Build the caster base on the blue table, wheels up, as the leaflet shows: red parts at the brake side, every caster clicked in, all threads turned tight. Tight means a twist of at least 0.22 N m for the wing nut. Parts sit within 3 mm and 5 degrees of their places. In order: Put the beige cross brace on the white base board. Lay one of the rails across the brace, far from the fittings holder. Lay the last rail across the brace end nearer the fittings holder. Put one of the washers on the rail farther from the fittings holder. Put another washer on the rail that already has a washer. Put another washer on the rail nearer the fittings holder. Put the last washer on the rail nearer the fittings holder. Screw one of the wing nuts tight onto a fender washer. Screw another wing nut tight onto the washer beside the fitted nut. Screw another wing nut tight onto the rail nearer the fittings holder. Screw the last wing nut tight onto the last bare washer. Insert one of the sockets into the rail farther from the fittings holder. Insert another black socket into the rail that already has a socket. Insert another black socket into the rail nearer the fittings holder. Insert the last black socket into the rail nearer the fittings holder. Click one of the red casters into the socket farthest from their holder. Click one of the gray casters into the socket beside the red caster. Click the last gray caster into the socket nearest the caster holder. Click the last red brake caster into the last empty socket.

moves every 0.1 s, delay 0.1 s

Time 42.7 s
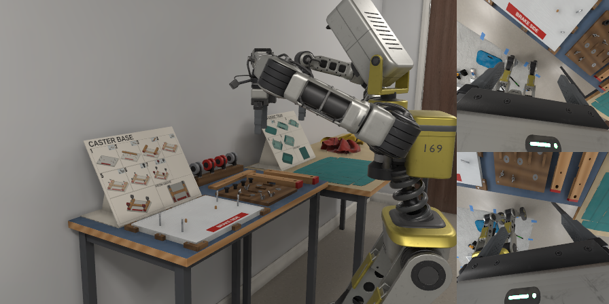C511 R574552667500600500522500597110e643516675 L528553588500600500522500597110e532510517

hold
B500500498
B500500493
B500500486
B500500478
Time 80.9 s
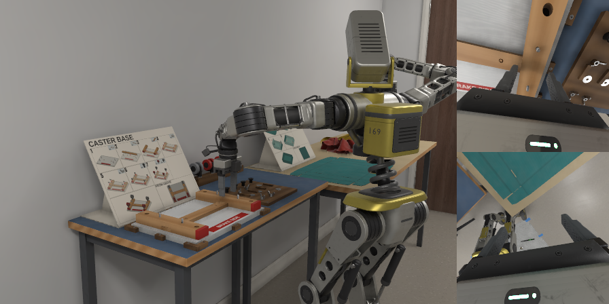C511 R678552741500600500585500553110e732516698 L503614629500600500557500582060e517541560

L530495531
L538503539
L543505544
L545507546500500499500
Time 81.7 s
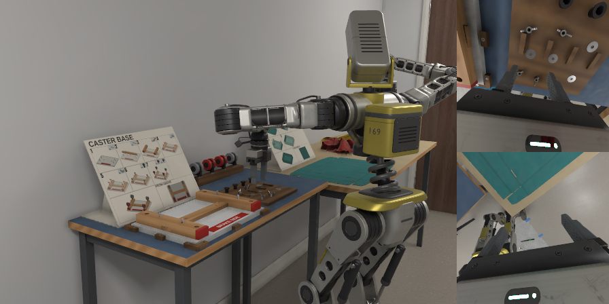C511 R678552741500600500585500553110e732516698 L535613661500600499558501582060e502546598

L540509541
L531507531
L520504520e508504530
L509501509e504498514
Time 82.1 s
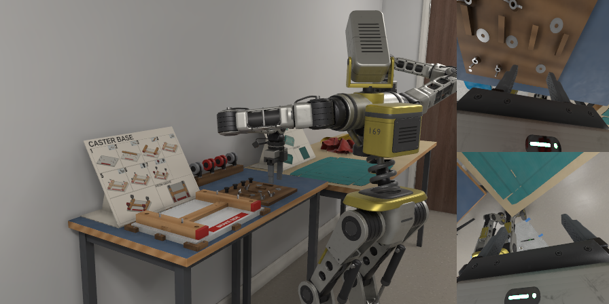C511 R678553741500600500585500553110e732516698 L552617677500600499558501582060e505551624

L502500503e501499503
hold
hold
L500500500
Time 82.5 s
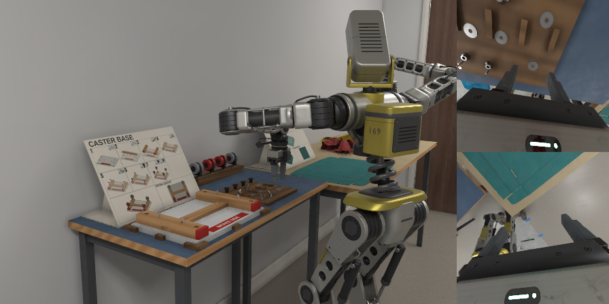C511 R678552741500600500585500553110e732516698 L555617680500600500557500582060e506551627

L500500500500500500476
L500504500
L500510500
L500515500
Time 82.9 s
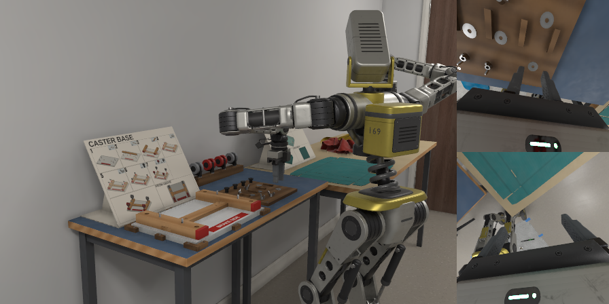C511 R678552741500600500585500553110e732516698 L554618680500600500557500582036e506551627

L501518500
L501517500
L500512500
L500506500
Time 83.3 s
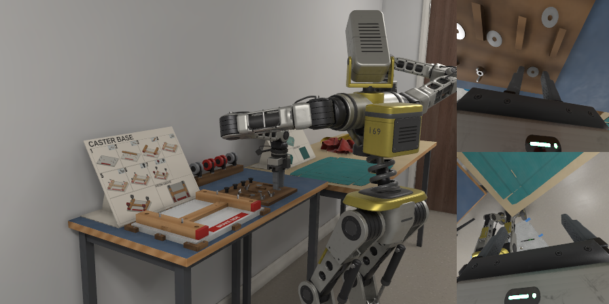C511 R678552741500600500585500553110e732516698 L555625680500600500557500582036e507555628

hold
hold
L500501500500500500464
hold
hold
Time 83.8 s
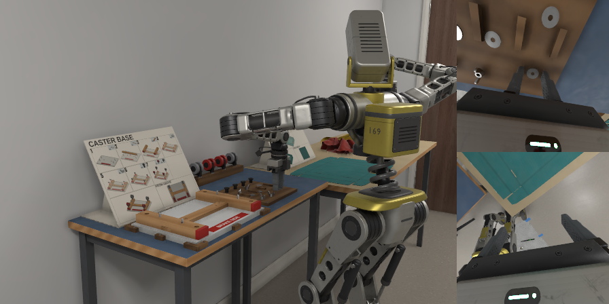C511 R678552741500600500585500553110e732516698 L555626680500600500557500582028e507556628

hold
L500500499
L500494499
L499484499
L495468495
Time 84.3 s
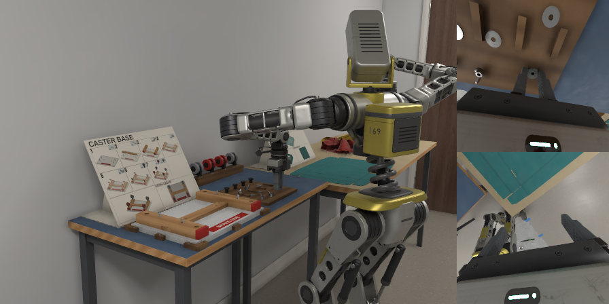C511 R678552741500600500585500553110e732516698 L555625679500600500557500582022e507555628

L488459488
L475467475e489478461
L464481464e491483445
L457492456e496490431
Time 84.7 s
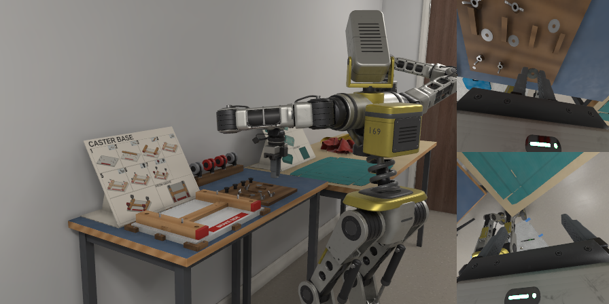C511 R678553741500600500585500553110e732516698 L549611674500600500558500582022e503548618

L454498453e504493428
L454501453
L454501453
L453500453
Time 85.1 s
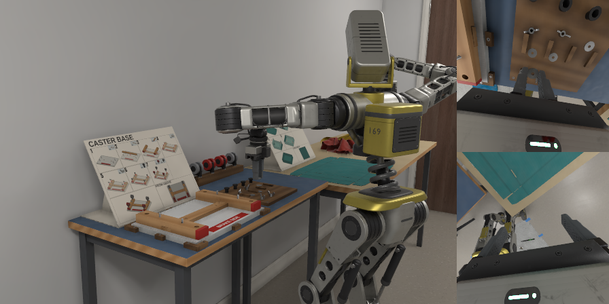C511 R678552741500600500585500553110e732516698 L530609655501600500557499582022e504544588

L453500453
L453500453
L453500453e526496462
L453500453e524498469
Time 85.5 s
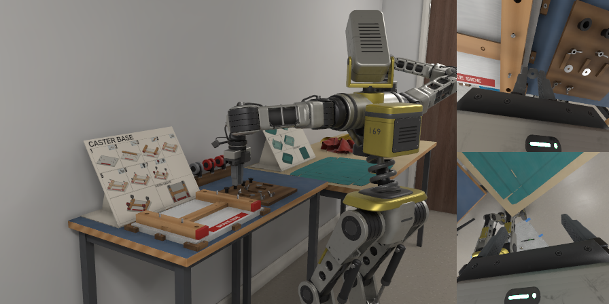C511 R678552741500600500585500553110e733516698 L509609634501600500557499582022e515541563

L454500453e521499475
L454500453e516499483
L454500453e512499488
L453500453e507499494
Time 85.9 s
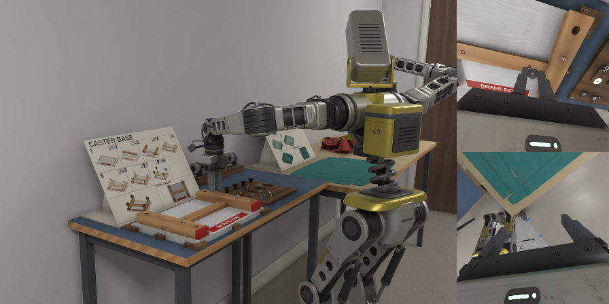C511 R678552741500600500585500553110e732516698 L491609617501600501557499582022e524541552

L453500454e502500498
L453500454e497501502
L454500454e493502507
L455500455
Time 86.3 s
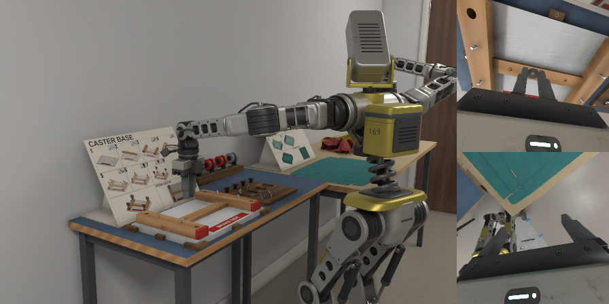C511 R678552741500600500585500553110e732516698 L468609594501600501557499582022e525541551

L458501459
L468500469
L479500480
L490500491
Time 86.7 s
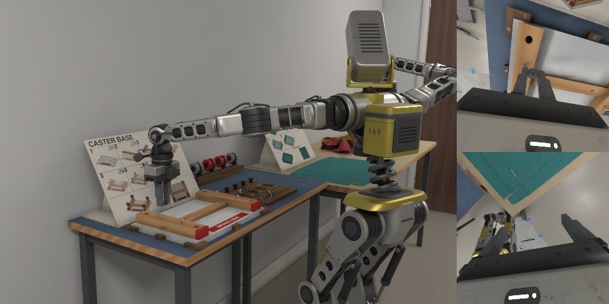C511 R678552741500600500585500553110e732516698 L451609576501600501557499582022e520541557

hold
L499500501
hold
hold
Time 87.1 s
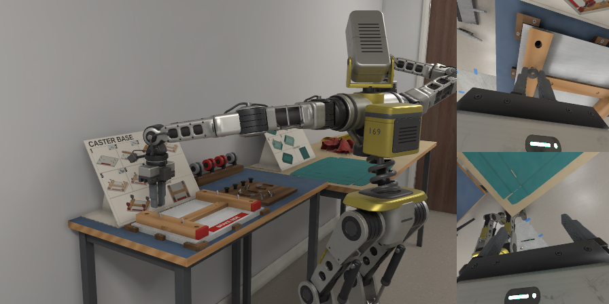C511 R678552741500600500585500553110e732516698 L449609574500600500557500582022e518542559

L503509499
L505518497
L503517497
L501511500
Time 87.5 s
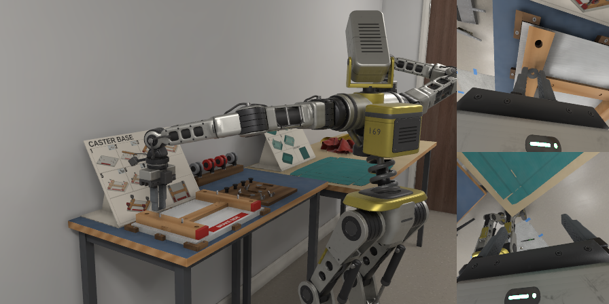C511 R678552741500600500585500553110e732516698 L450613574500600500557500582022e518542559

L500509501
L500509500
hold
L500502500
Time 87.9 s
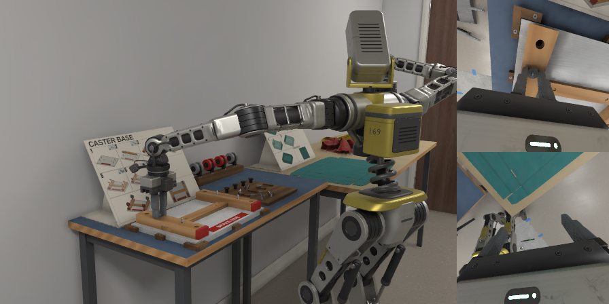C511 R678552741500600500585500553110e732516698 L450617573500600500557500582022e518542560

hold
hold
L500501500500500500514
hold
hold
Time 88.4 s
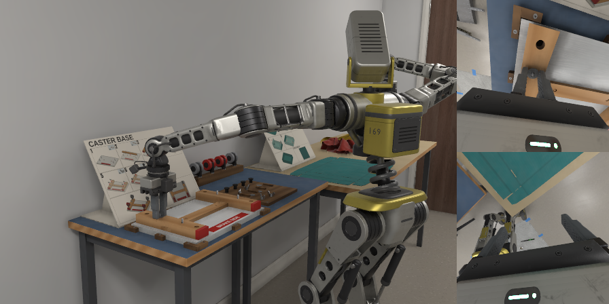C511 R678552741500600500585500553110e732516698 L450618573500600500557500582022e518542560

hold
L500496500
L500488500
L503481504500499500500
